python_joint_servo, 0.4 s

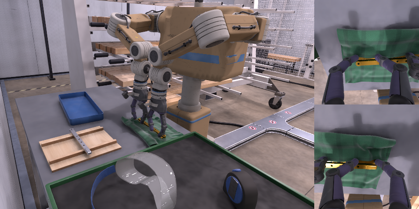R joints 89 -8 -115 86 -66 -1 -79, 334 -33 27, 3 -1 -100, -12 -99 0, 40, tips 0 -28 146, 0 28 147. L joints 93 4 -120 95 -60 -2 -98, 353 101 27, 4 -1 -100, -15 -99 0, 39, tips 0 28 146, 0 -28 146. Torso joints 581. Base. Camera 904 653 459, -66 -66 -37, -72 69 5
right.servo_j([1.562, -0.146, -2.009, 1.494, -1.145, -0.020, -1.376])
right.gripper.move(0.040)
right.move_thumb(0.000, -0.028, 0.146)
right.move_index(0.000, 0.028, 0.147)
left.servo_j([1.622, 0.064, -2.093, 1.653, -1.043, -0.035, -1.715])
left.gripper.move(0.039)
left.move_thumb(0.000, 0.028, 0.146)
left.move_index(0.000, -0.028, 0.146)
torso.move(0.581)
base.move(0.000, 0.000, 0.000)

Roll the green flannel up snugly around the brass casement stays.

right.servo_j([1.559, -0.146, -2.013, 1.491, -1.142, -0.024, -1.378])
right.gripper.move(0.025)
right.move_thumb(0.000, -0.021, 0.146)
right.move_index(0.000, 0.019, 0.147)
left.servo_j([1.618, 0.064, -2.095, 1.649, -1.039, -0.037, -1.720])
left.gripper.move(0.017)
left.move_thumb(0.000, 0.021, 0.146)
left.move_index(0.000, -0.021, 0.146)
base.move(0.000, 0.000, -0.001)
